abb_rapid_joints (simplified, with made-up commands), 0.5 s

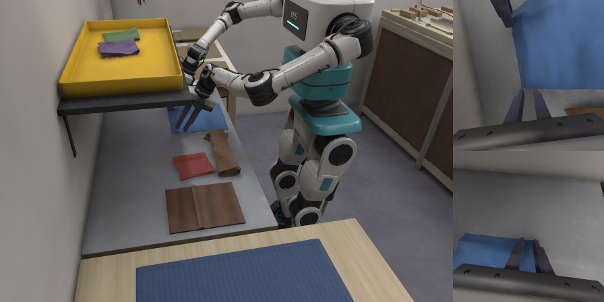R joints 67 52 -93 95 -132 49 -119, 572 -272 32, 49 5 -87, -2 -100 -7, 26. L joints 65 4 -92 78 38 -69 -9, 545 -64 36, 48 -10 -87, -88 1 -48, 23. Torso joints 403. Base. Camera 657 1172 756, -19 -80 -56, -97 22 1
T_ROB_R: MoveAbsJ [66.7,52.3,-93.2,95.1,-131.5,49.4,-118.6], v10, fine, tool0;
T_ROB_R: g_MoveTo 25.6;
T_ROB_L: MoveAbsJ [65.2,4.2,-92.5,77.7,38.4,-69.4,-9.0], v10, fine, tool0;
T_ROB_L: g_MoveTo 23.1;
Set_torso [403.3];
Set_base [0.0,0.0,0.0];

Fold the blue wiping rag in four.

T_ROB_R: MoveAbsJ [68.9,54.6,-91.6,100.1,-127.3,56.4,-114.1], v80, fine, tool0;
T_ROB_R: g_MoveTo 28.6;
T_ROB_L: MoveAbsJ [67.0,3.9,-90.0,79.8,44.2,-74.4,-11.0], v60, fine, tool0;
T_ROB_L: g_MoveTo 28.1;
